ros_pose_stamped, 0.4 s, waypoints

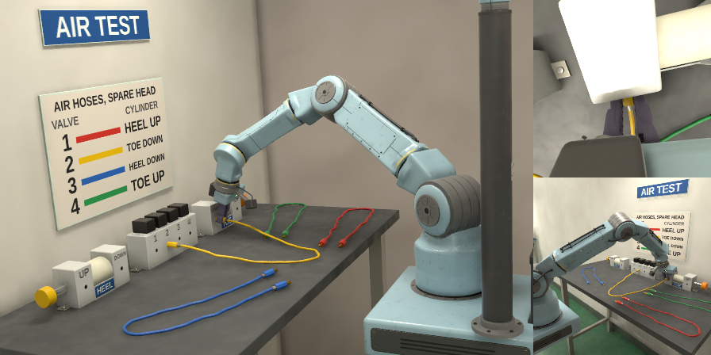R 724 -192 868, 32 -8 -94, 0 -100 8, 13. Base. Camera -247 1396 1346, 45 -87 -20, -89 -45 -7
pose: {position: {x: 0.7245, y: -0.1916, z: 0.8677}, orientation: {x: 0.985, y: 0.006, z: 0.164, w: 0.042}}
gripper: {position: 0.0133}
base: {forward: 0.0000, left: 0.0000, turn_left: 0.000}

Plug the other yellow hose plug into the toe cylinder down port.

pose: {position: {x: 0.7242, y: -0.1884, z: 0.8677}, orientation: {x: 0.986, y: 0.006, z: 0.163, w: 0.038}}
gripper: {position: 0.0275}
base: {forward: 0.0000, left: -0.0005, turn_left: 0.000}
